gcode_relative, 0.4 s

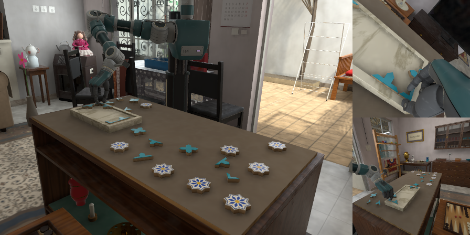R 332 -511 876, 0 0 -100, 55 -84 0, 8, tips 15 30 124, 15 63 125, 7 45 68, -10 42 60, -21 39 55. Base. Camera 1576 -548 1229, -90 29 -33, 30 95 3

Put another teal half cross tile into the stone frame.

G91 G1 X0.1 Y-0.3 Z32.8 A0.0 B0.0 C0.0 S6.9
M100 (middle) 0.1 -0.7 4.5
M100 (ring) -0.2 -0.9 2.9
M100 (little) -0.5 -0.2 1.3
